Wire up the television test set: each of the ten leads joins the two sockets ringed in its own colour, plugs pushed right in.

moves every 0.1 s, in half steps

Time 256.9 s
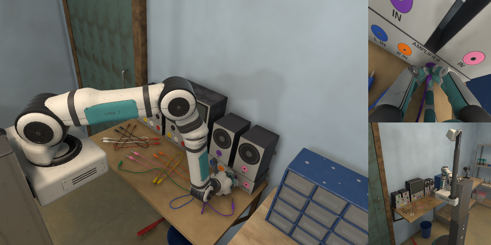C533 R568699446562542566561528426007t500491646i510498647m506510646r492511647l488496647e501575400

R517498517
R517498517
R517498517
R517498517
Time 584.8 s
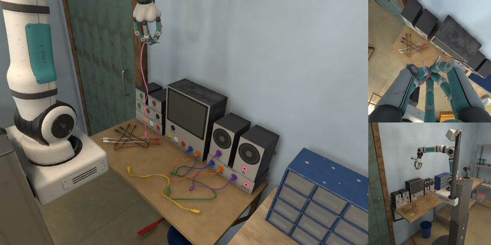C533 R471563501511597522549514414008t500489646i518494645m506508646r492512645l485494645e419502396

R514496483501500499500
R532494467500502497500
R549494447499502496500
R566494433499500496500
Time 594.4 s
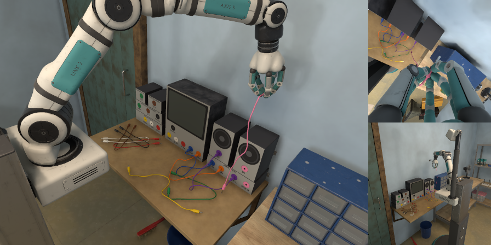C533 R576582435522597507547495412008t500489646i518494645m506508646r492512645l486494645e464518402

hold
hold
hold
hold
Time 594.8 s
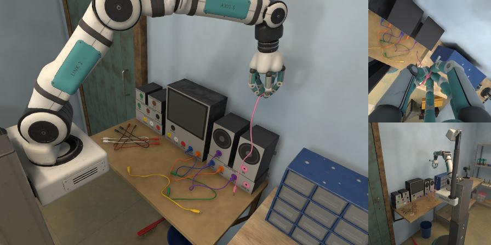C533 R576582435522597507547495412008t500489646i518494645m506508646r492512645l486494645e464518402

hold
hold
hold
hold
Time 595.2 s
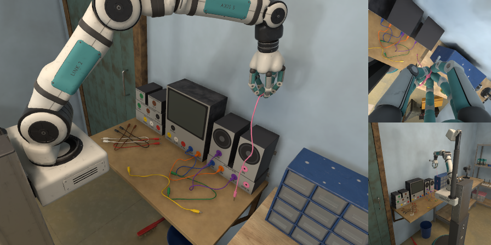C533 R576582435522597507547495412008t500489646i518494645m506508646r492512645l486494645e464518402

hold
hold
hold
hold
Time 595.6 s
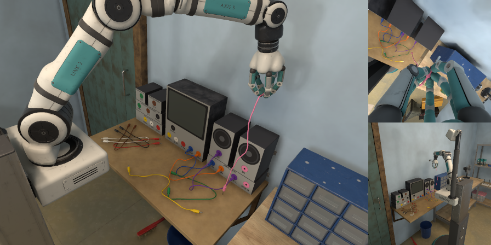C533 R576582435522597507547495412008t500489646i518494645m506508646r492512645l486494645e464518402

hold
hold
hold
hold
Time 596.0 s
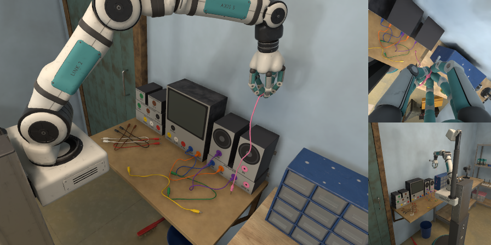C533 R576582435522597507547495412008t500489646i518494645m506508646r492512645l486494645e464518402

hold
hold
hold
hold
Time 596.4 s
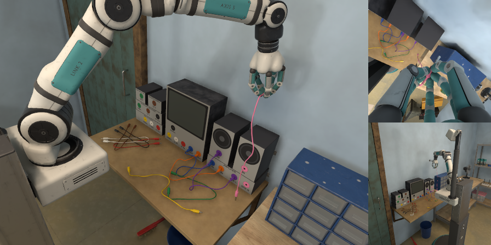C533 R576582435522597507547495412008t500489646i518494645m506508646r492512645l486494645e464518402

hold
hold
hold
hold
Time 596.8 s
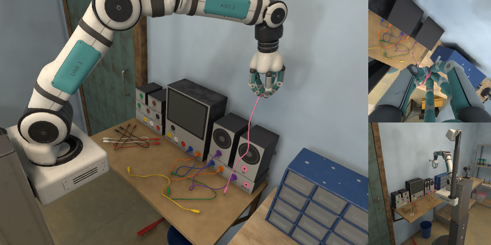C533 R576582435522597507547495412008t500489646i518494645m506508646r492512645l486494645e464518402

hold
hold
hold
hold
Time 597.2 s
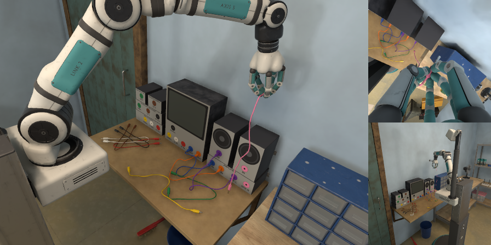C533 R576582435522597507547495412008t500489646i518494645m506508646r492512645l486494645e464518402

hold
hold
hold
hold
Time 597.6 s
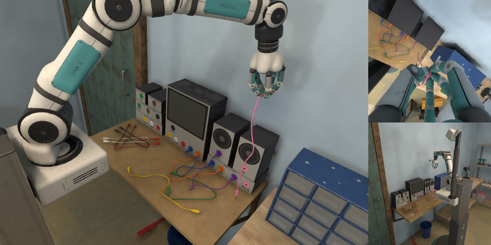C533 R576582435522597507547495412008t500489646i518494645m506508646r492512645l486494645e464518402

hold
hold
hold
hold
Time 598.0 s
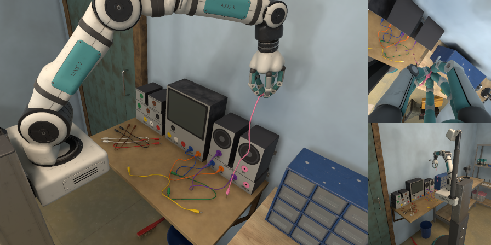C533 R576582435522597507547495412008t500489646i518494645m506508646r492512645l486494645e464518402

hold
hold
hold
hold
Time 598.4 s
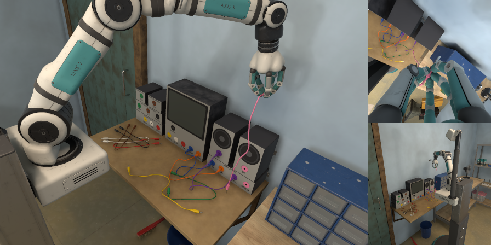C533 R576582435522597507547495412008t500489646i518494645m506508646r492512645l486494645e464518402

hold
hold
hold
hold
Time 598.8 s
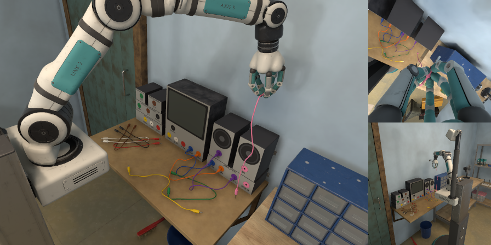C533 R576582435522597507547495412008t500489646i518494645m506508646r492512645l486494645e464518402

hold
hold
hold
hold
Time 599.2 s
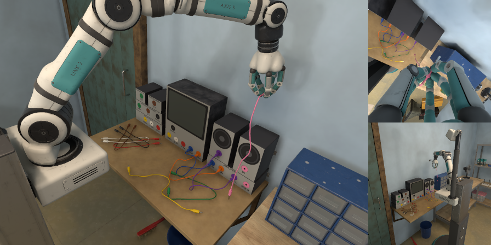C533 R576582435522597507547495412008t500489646i518494645m506508646r492512645l486494645e464518402

hold
hold
hold
hold
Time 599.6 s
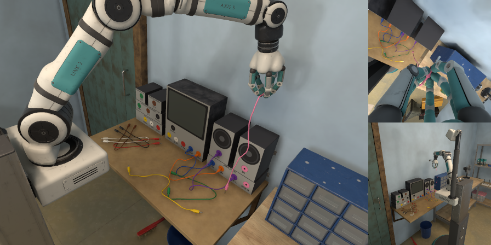C533 R576582435522597507547495412008t500489646i518494645m506508646r492512645l486494645e464518402

hold
hold
hold
hold
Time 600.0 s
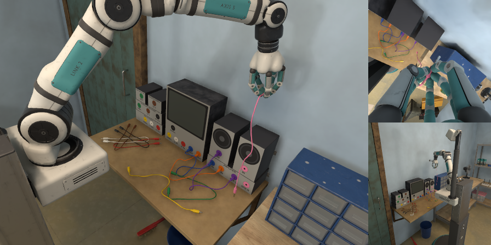C533 R576582435522597507547495412008t500489646i518494645m506508646r492512645l486494645e464518402

Rt501514492m487484486r511484488l516507490
hold
hold
hold
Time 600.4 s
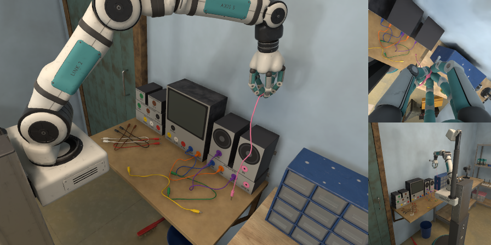C533 R576582435522597507547495412008t500489646i518494645m506508646r492512645l485494645e464518402

hold
hold
hold
hold
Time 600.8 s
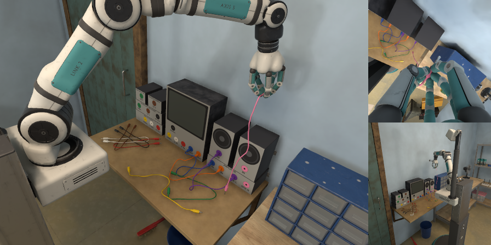C533 R576582435522597507547495412008t500489646i518494645m506508646r492512645l485494645e464518402

hold
hold
hold
hold
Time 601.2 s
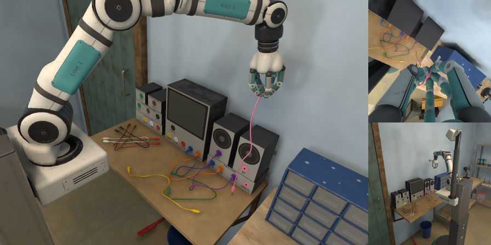C533 R576582435522597507547495412008t500489646i518494645m506508646r492512645l485494645e464518402

hold
hold
hold
hold
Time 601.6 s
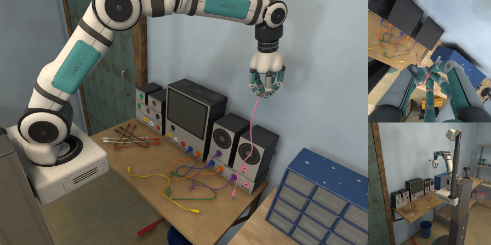C533 R576582435522597507547495412008t500489646i518494645m506508646r492512645l485494645e464518402

hold
hold
hold
hold
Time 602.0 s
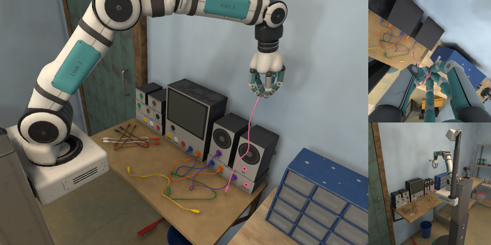C533 R576582435522597507547495412008t500489646i518494645m506508646r492512645l485494645e464518402

hold
hold
hold
hold
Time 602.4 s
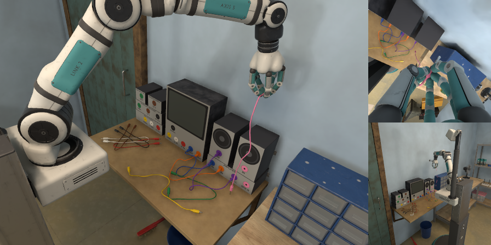C533 R576582435522597507547495412008t500489646i518494645m506508646r492512645l485494645e464518402

hold
hold
hold
hold
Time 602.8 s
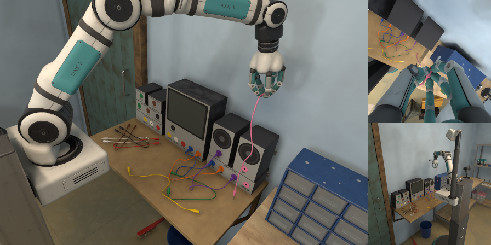C533 R576582435522597507547495412008t500489646i518494645m506508646r492512645l485494645e464518402

hold
hold
hold
hold
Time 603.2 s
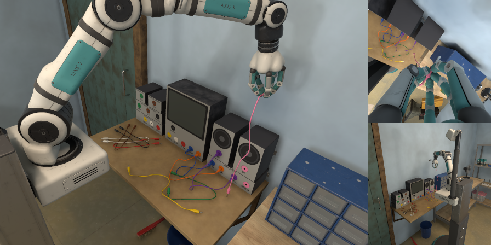C533 R576582435522597507547495412008t500489646i518494645m506508646r492512645l485494645e464518402

hold
hold
hold
hold
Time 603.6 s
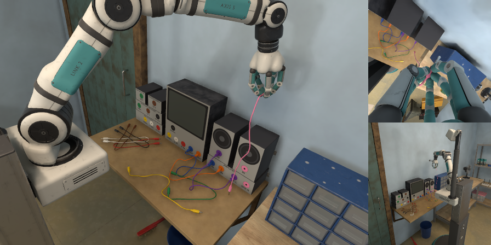C533 R576582435522597507547495412008t500489646i518494645m506508646r492512645l485494645e464518402

hold
hold
Rl517508489
hold
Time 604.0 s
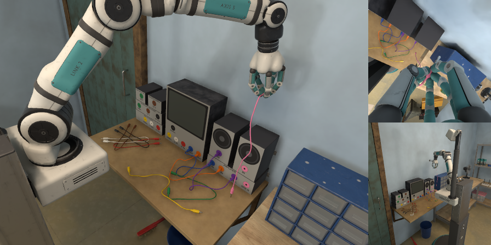C533 R576582435522597507547495412008t500489646i518494645m506508646r492512645l485495645e464518402

hold
hold
hold
hold
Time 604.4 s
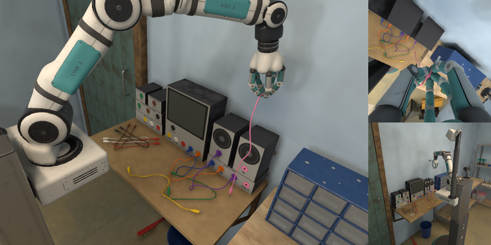C533 R576582435522597507547495412008t500489646i518494645m506508646r492512645l485495645e464518402

hold
hold
hold
hold
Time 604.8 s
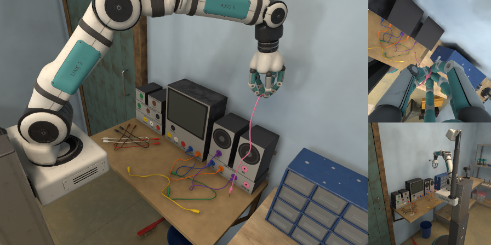C533 R576582435522597507547495412008t500489646i518494645m506508646r492512645l485495645e464518402

hold
R501500499
R507504499499500501500
R520516498
R531530495
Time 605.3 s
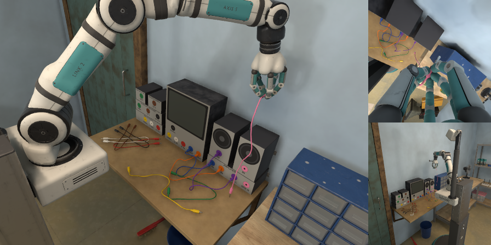C533 R578584435521598506547495412008t500489646i518494645m506508646r492512645l485495645e467521403

R526546489499500504500
R509556483498500507500
R491562479497500508500
R478560477497500508500
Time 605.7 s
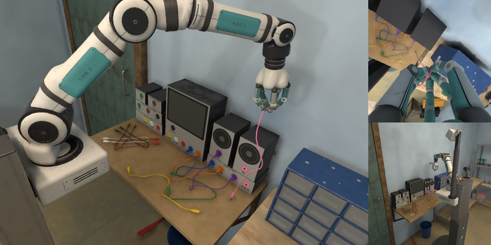C533 R581597432516599505548496412008t500489646i518494645m506508646r492512645l485495645e472525403

R472558477498500510500
R468558475497500511500
R467558474496500510500
R468556475497500508500
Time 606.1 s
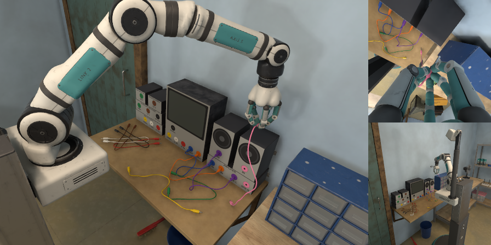C533 R575610427509600502548498412008t500489646i518494645m506508646r492512645l485495645e472525402

R465554475498500507500
R464556474498500507500
R464554471498500507500
R467550474
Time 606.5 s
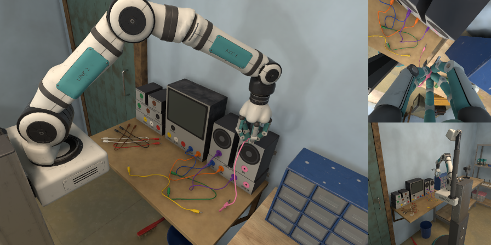C533 R567623421503600501548499412008t500489646i518494645m506508646r492512645l485495645e472524400

R471542478500500503500
R475532483
R485518490499500501500
R492506494
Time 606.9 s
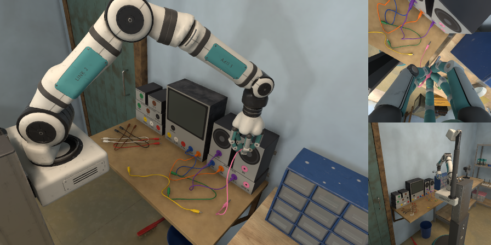C533 R562631418502600501548500412008t500489646i518494645m506508646r492512645l485495645e471523399

hold
hold
hold
R494502497
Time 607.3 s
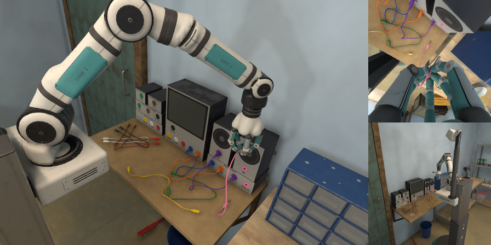C533 R562631417501600500548500412008t500489646i518494645m506508646r492512645l485495645e471523399

R490510496
R480524488500500503500
R469538480
R461552474500502500500
